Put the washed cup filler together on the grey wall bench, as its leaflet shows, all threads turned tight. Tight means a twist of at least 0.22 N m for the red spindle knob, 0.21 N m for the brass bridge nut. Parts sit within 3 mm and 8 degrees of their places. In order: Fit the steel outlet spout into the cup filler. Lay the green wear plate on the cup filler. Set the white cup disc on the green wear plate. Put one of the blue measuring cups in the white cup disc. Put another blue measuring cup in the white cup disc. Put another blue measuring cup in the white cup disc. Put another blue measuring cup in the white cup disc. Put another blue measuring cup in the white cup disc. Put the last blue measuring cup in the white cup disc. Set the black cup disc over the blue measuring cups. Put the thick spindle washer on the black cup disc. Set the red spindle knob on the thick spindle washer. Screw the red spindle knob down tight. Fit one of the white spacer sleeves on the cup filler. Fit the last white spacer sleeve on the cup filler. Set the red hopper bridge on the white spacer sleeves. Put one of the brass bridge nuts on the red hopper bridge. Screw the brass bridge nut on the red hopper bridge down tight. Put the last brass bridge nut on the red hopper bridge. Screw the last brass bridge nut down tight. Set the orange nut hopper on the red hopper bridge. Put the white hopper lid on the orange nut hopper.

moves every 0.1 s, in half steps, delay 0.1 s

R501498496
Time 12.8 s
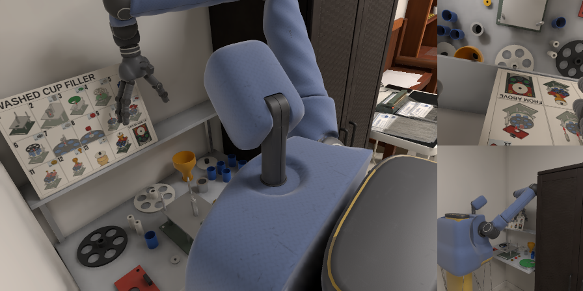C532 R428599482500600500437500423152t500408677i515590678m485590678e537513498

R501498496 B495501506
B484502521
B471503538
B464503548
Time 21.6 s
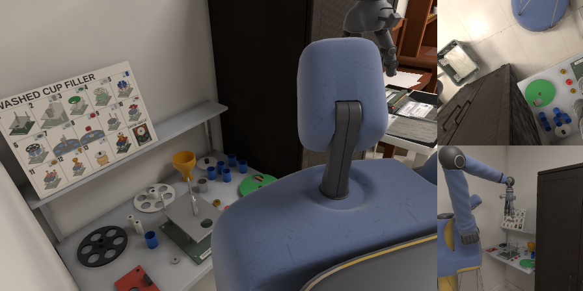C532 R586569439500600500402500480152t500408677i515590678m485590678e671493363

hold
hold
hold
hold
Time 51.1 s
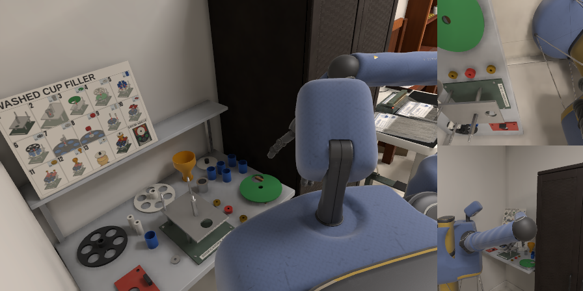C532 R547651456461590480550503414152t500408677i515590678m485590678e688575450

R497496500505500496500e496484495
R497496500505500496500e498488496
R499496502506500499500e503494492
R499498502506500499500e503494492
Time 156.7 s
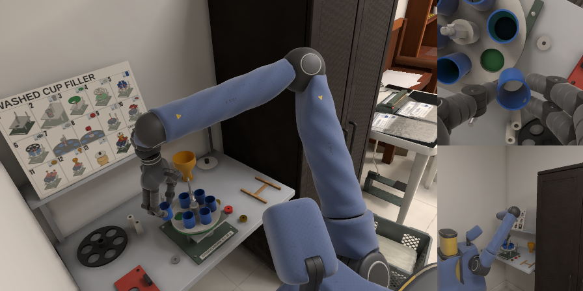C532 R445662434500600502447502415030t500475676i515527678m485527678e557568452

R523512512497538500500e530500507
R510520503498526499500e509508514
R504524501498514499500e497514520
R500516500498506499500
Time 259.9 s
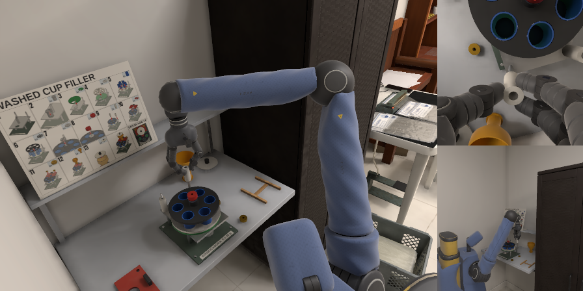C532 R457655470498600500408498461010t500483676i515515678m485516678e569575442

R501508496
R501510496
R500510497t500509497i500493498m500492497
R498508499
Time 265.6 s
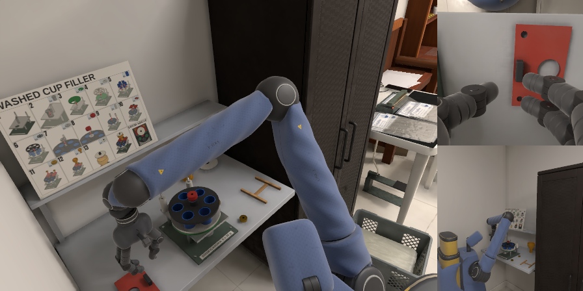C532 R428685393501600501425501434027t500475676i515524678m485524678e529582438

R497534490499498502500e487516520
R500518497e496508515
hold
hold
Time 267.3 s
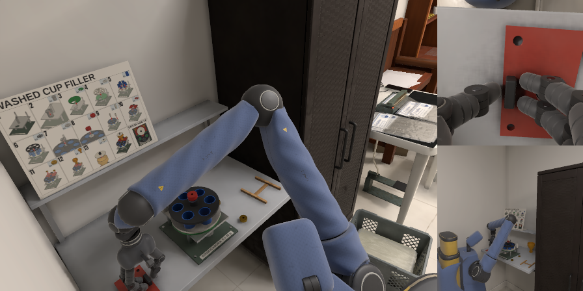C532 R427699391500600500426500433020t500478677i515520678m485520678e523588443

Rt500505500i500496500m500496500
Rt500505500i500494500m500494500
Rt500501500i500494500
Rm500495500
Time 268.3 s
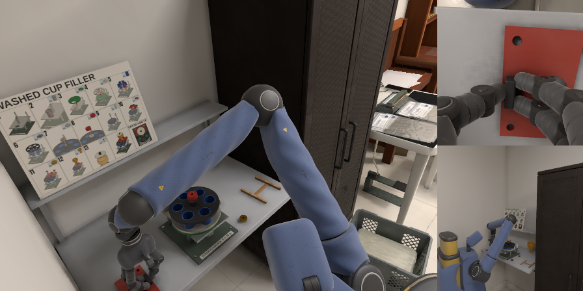C532 R427699391500600500426500433006t500485676i515513678m485513678e523588444

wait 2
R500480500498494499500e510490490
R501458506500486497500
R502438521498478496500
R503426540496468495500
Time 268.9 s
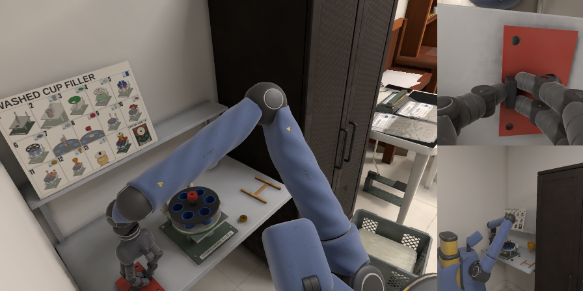C532 R427692393502600499433500426006t500486676i515514678m485515679e527584440

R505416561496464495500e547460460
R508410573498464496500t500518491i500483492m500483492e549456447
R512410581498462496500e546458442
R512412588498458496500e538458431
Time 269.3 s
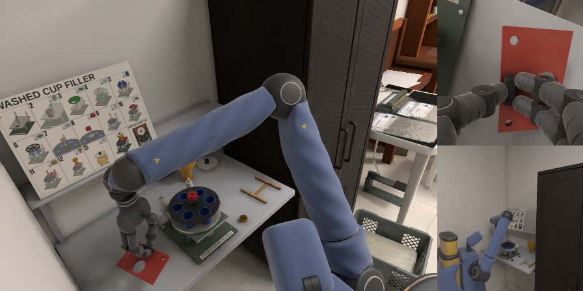C532 R429673409506600497457500410006t500486675i515515679m485515678e539575430

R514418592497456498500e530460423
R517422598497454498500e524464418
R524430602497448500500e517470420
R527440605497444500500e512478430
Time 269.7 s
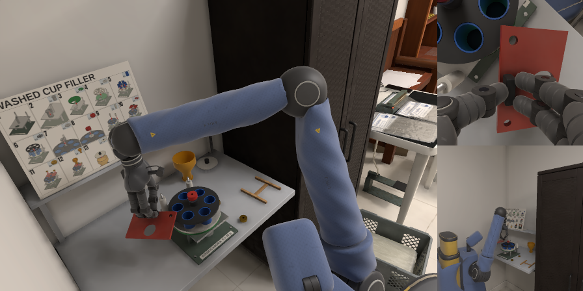C532 R433657431508600496492496400006t500486675i515515679m485515679e545568414

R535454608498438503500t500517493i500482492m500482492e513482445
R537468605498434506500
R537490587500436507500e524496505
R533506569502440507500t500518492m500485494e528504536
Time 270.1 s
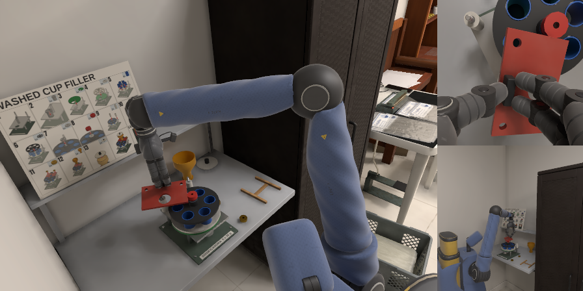C532 R441650453505600496539495408000t500494673i515506675m485505675e550565409

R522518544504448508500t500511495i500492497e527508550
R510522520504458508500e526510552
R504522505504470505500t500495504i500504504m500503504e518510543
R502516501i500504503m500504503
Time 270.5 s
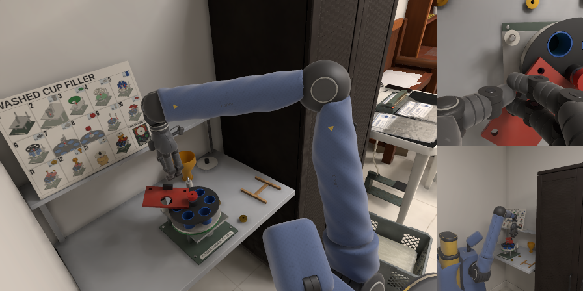C532 R445655460500600499566499425000t500494674i515506676m485506676e557567419

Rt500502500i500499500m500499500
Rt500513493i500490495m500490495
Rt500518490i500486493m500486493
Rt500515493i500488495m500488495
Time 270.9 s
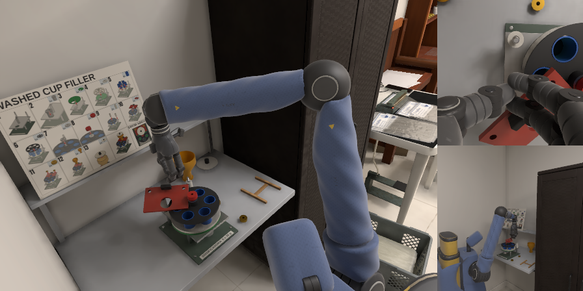C532 R445655460500600500567500426000t500495674i515505676m485505676e557567420

Rt500508497i500494498m500494498
Rt500502500i500498500m500498500
R500498497t500497501i500502501m500502501
hold
R500490497502502501500t500497500i500503500m500503500
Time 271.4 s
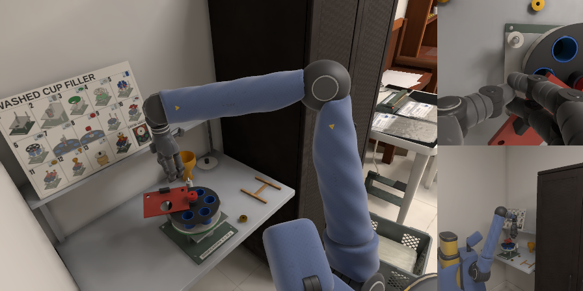C532 R445655461500600500567500426000t500493675i515506677m485506677e557567420

R500480497503508502500t500492501i500508501m500508501e502500501
R499472492508514503500t500486501i500513501m500513501e502502507
R495474486509518504500t500487501i500513501m500513501e505504514
R494480478512522504500e506506519
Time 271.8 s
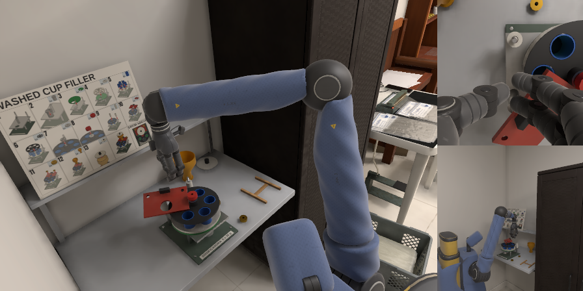C532 R444651460498600503561504421010t500483676i515516678m485515678e559567421

R493488472515528506500i500504500m500504500e503508522
R492492467515530506500e501506516
R490496463515530506500
R487498463515530506500
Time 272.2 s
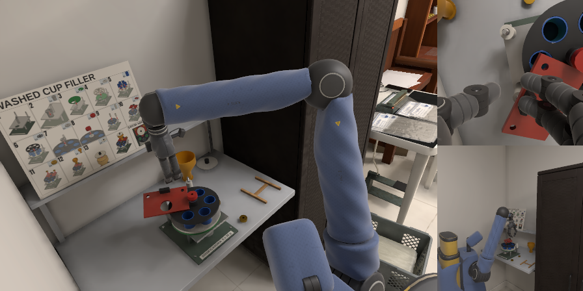C532 R443649455495599515542515411022t500477676i515521678m485521678e560568423

R489498467514526505500
R490500470511524506500
R491502471511520506500
R492504474508514503500
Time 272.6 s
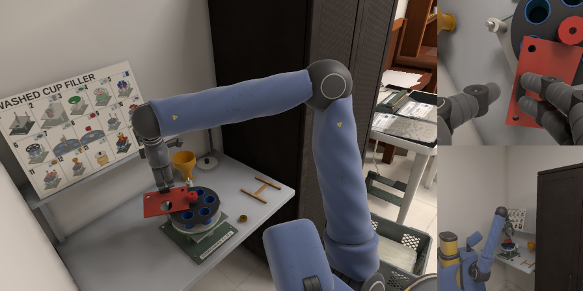C532 R441649448495597525523526406022t500477676i515521678m485521678e558567420

R492504477506510502500
R494504485504506501500
R497500490
hold
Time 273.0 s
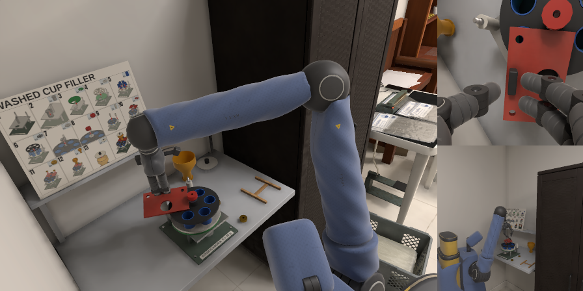C532 R439651445495595530516530406022t500477676i515521678m485521678e556567418

hold
R500500500
R500508500499502502500
R502518501
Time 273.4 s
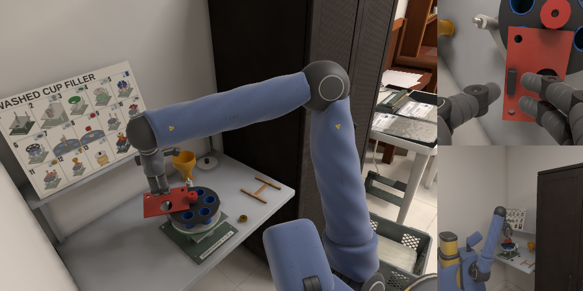C532 R439651445495595529516530406022t500477676i515521678m485521678e556567419

R502524504497500500500
R501526506e502508524
R499522504499500502500e501506518
R499516502
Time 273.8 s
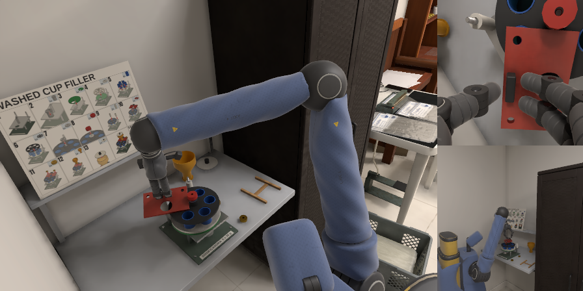C532 R440657446495596528515528405022t500477676i515521678m485521678e556568423

R500508500
R500502500
R500500497
hold
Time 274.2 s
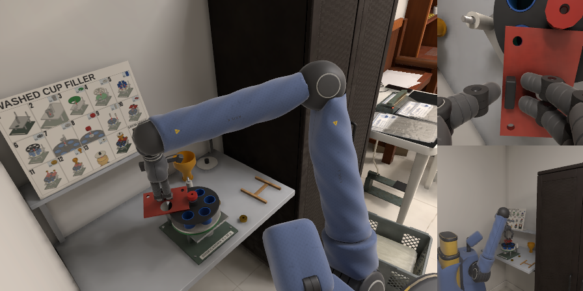C532 R440659447494596528515528405022t500477676i515521678m485521678e556569425

hold
hold
Rt500504500i500496500m500496500
Rt500505500m500495500
Ri500495500m500495500
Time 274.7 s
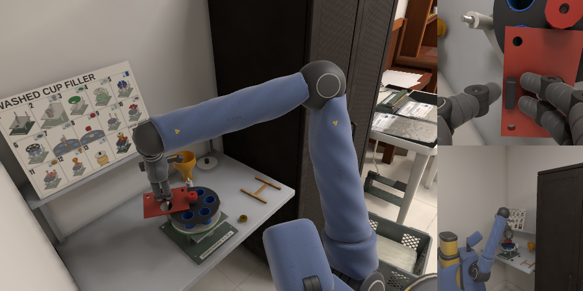C532 R440659447494596528515528405016t500480676i515519678m485519678e556569425

Rt500505500i500495500m500495500
Rt500505500i500495500m500495500
Rt500505500i500495500m500499500
Rt500503499i500497499m500497499
Rt500510495i500492496m500491496
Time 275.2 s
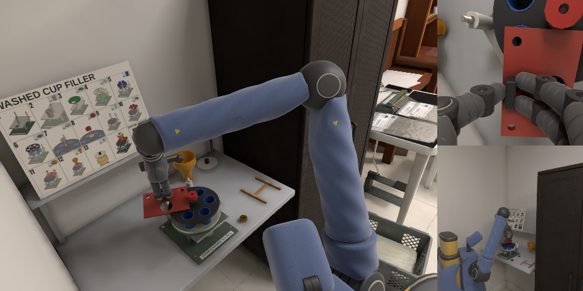C532 R440659447494596528515528405009t500484677i515515679m485516679e556569425

Rt500517491i500486493m500485493
Rt500519490i500485493m500484493
Ri500485494m500484494
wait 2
R498488493
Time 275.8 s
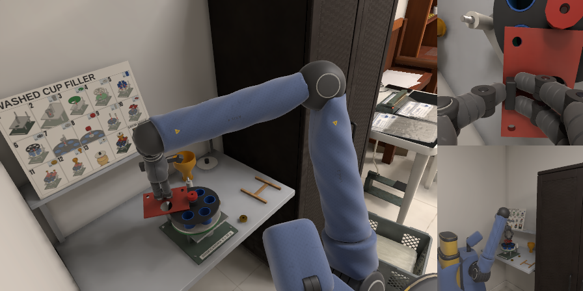C532 R440659447494596528515528405006t500486676i515514677m485514678e556569425

R496476492
R494466491498498499500
R496462492497494498500
R499464502494486495500
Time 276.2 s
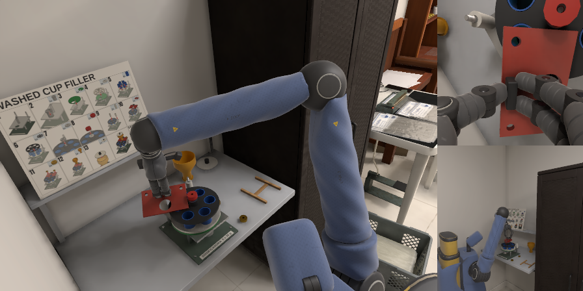C532 R439654446495596527517527405006t500487675i515515678m485515678e556568422

R503468512490478493500
R506478519489474492500t500516493i500484493m500483493
R508486523487474490500
R509492524487474490500i500480491m500486493
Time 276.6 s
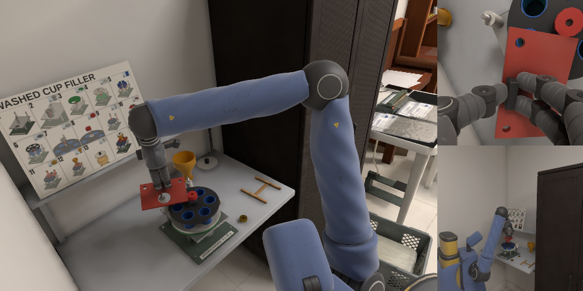C532 R440649449496598518533519408006t500487675i515517679m485513678e556568421

R513496527489474492500
R514500528489474494500i500478491m500489495
R514506528489472494500
R512510524491474496500e498514536
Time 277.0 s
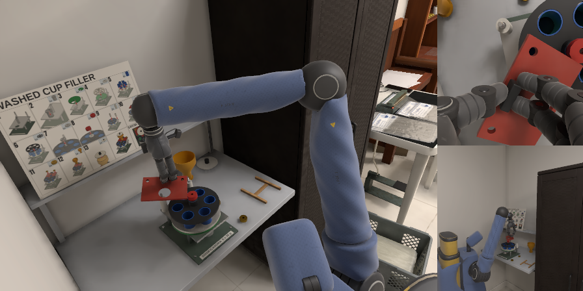C532 R442649455498600509552508415004t500486675i515515678m485511677e556569424

R509514519491476496500t500517492i500484493
R510520517492480497500
R506522509494484498500
R505520504496488499500
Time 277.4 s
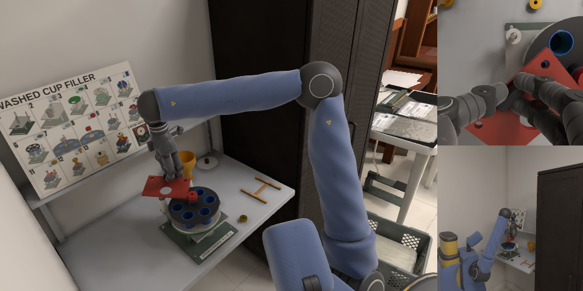C532 R444653460500600502565502424004t500486676i515513678m485511676e557571431

R503518500497492500500
R502510497
hold
hold
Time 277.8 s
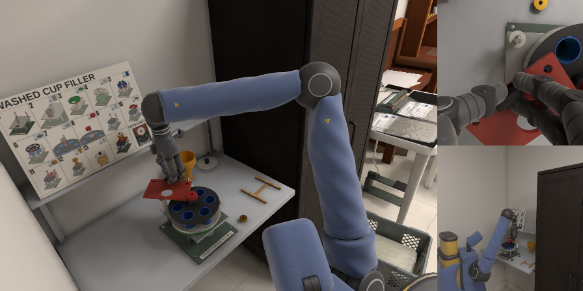C532 R444657461499600500568500427003t500486676i515512677m485511676e557572434

R498496496
R492496497
R487496498
R485494496
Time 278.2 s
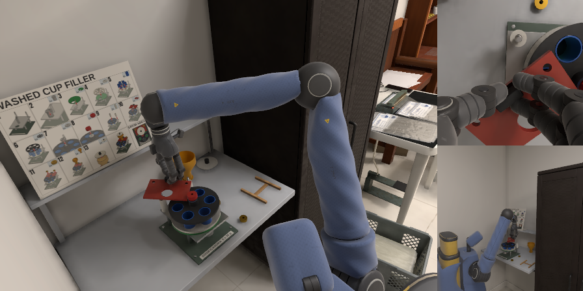C532 R443657461500600500568500427003t500486676i515512677m485511677e555572433

R485494496
R487494498t500517492i500488495
R491496498
R494496498
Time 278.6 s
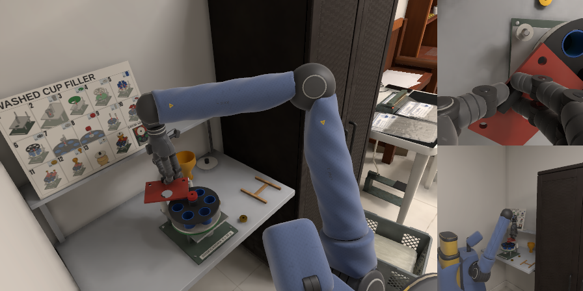C532 R440656461500600500568500427000t500488675i515509676m485513677e553572432

Rt500515493i500492496m500483493
hold
hold
R500490497498496499500
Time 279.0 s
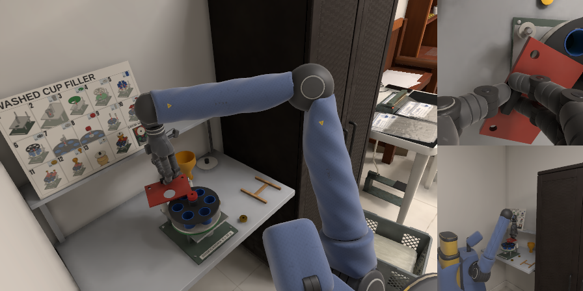C532 R440656461499600500569500427000t500489675i515507675m485514678e552573432

R500482497497494498500
R501480498495490496500
R503480500494488495500i500493497m500482492
R504482501492486497500
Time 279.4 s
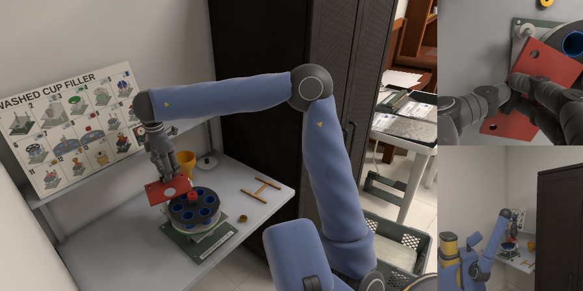C532 R440654461502600497573497432000t500489675i515507675m485514678e549571427

R507486500491482496500
R509490502491482496500
R507492500491482496500
R510496500491482496500
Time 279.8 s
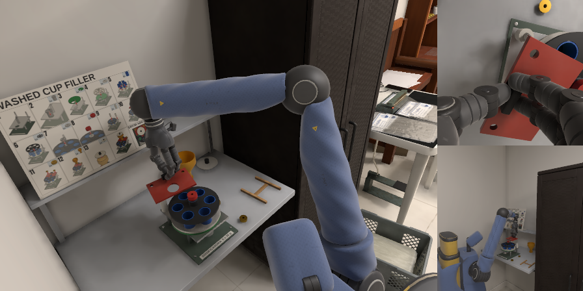C532 R442651462505599491581491442000t500489675i515507675m485514678e546570422

R510500500491482496500i500494498m500481492
R509506502491484496500
R509510502491486496500
R507512500494486495500
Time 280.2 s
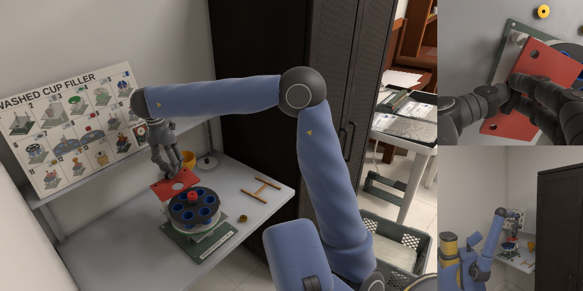C532 R444653462509598485587485454000t500489675i515507676m485514678e542570418

R506514499495488496500
R504512498m500480491
R503508500498498499500
R501502498
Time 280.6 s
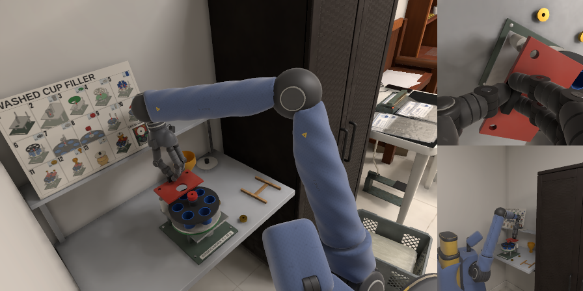C532 R445656463512598483590482460000t500489675i515507676m485514678e541570419

hold
hold
hold
R500498497498498499500
R497500498495498496500
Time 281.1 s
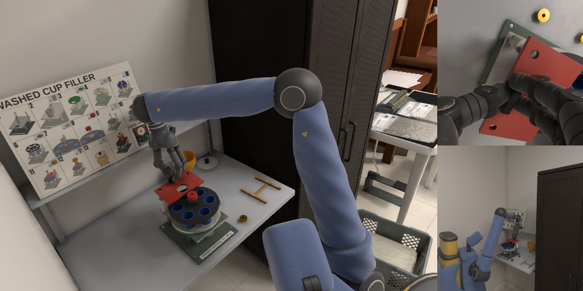C532 R445657463513598483590481461000t500489675i515507676m485514678e541570418

R497504498494498495500
R497506498
R500504497
R501504498i500495498m500479490
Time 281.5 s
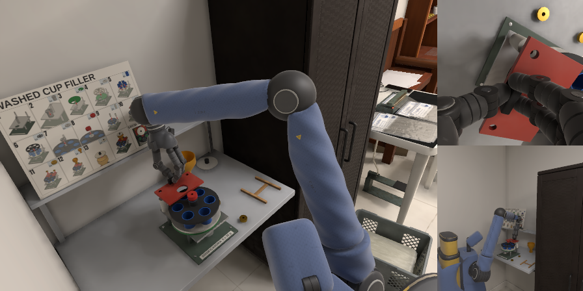C532 R445658463515597480590478463000t500489675i515507676m485514678e538571418

R501506498
R500508497
R498508496
R500508497
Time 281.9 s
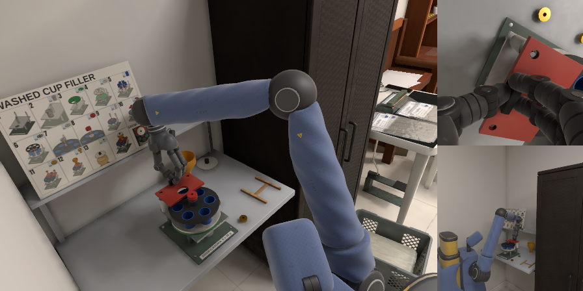C532 R445660463515597480590478463000t500489675i515507676m485514678e539571421

R500508497
R500508497
R500508497
R500506497
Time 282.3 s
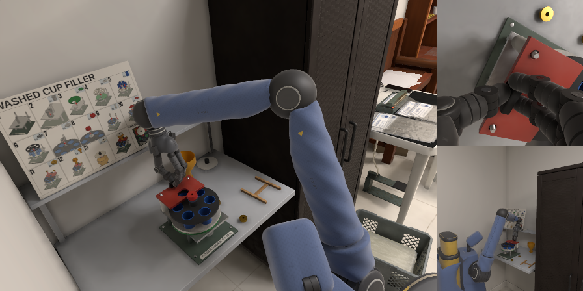C532 R445663463515597480590478463000t500489675i515507676m485514678e540572424

R501506496
R501506496i500496499m500478489
R500496497
hold
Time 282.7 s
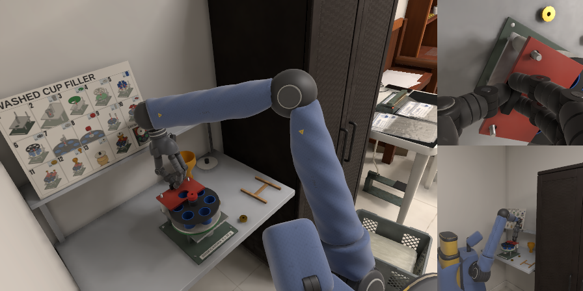C532 R445664463515597480590478463000t500489675i515507676m485514678e540573425

hold
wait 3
Rt500514494m500480491
R500498497500500500500t500507498i500498500m500490496
Rt500499500i500501500m500501500
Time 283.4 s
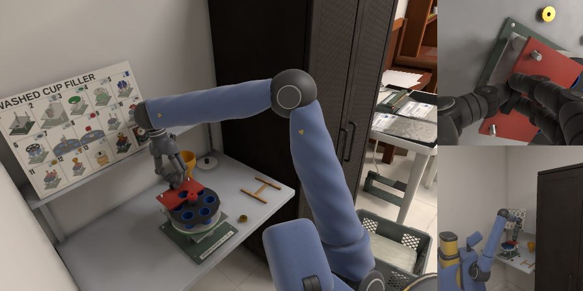C532 R445664463515597480590478463000t500489675i515507676m485514678e540573425

Rt500498500i500502500m500501500
R500494497t500497500i500503500m500502500
R501480498502502501500t500496500i500504500m500503499
R504464501504506501500t500491500i500512501m500508499
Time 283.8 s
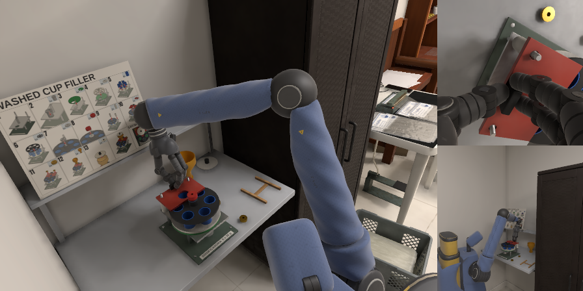C532 R445664463515597480590479463005t500486675i515510676m485517679e540572424

R523458512508512503500t500487501i500516501m500512499
R543466527511516506500m500508500e544492515
R568486543511514506500t500493501i500508501e574500545
R581508548511512506500e597504557
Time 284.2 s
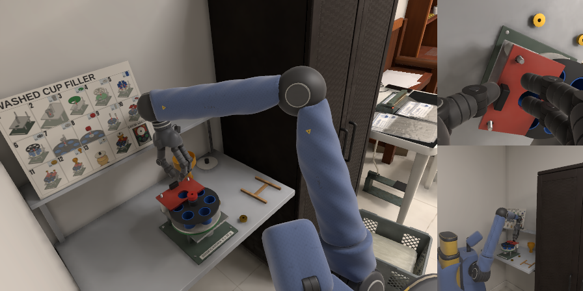C532 R452656468510598485587484453029t500474676i515525677m485527678e552570426

R583532539510504507500e610510564
R577552527510498507500
R565570513508490506500e598532575
R553582499508482506500e584550595
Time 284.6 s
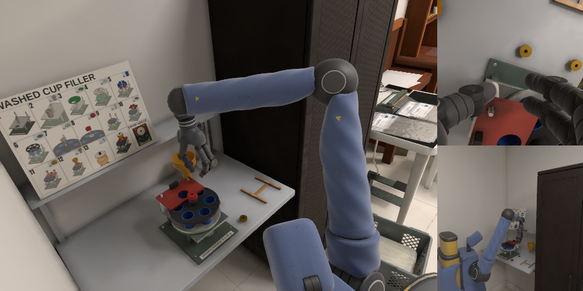C532 R470666476504600492587492451032t500472676i515526678m485527678e576574441

R539582491506476505500e569564606
R528576486506472505500e551568600
R518568486505468504500e532552571
R510556487505466504500
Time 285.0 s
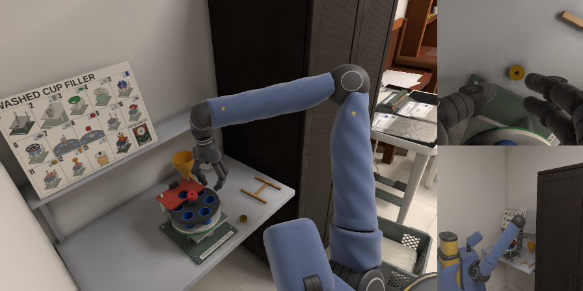C532 R478684475501600498595498468032t500472676i515526678m485527678e588587461

R503542490503474502500
R502534494502484501500
R501520498
R501506498500498500500
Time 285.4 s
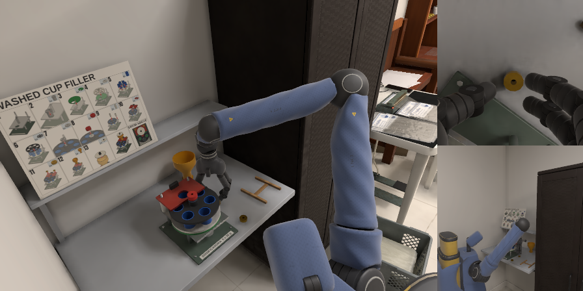C532 R479694474500600500599500485032t500472676i515526678m485527678e589590464

hold
hold
R502508497
R502520497e503522527
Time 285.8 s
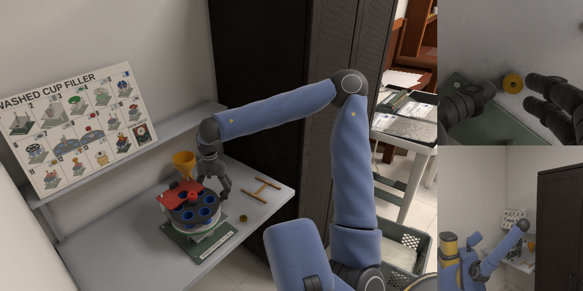C532 R479694474500600500599500485032t500472676i515526678m485527678e589590465

R502524497e500532537
R501522498e499530534
R500516497e499520522
R498512496e498512513
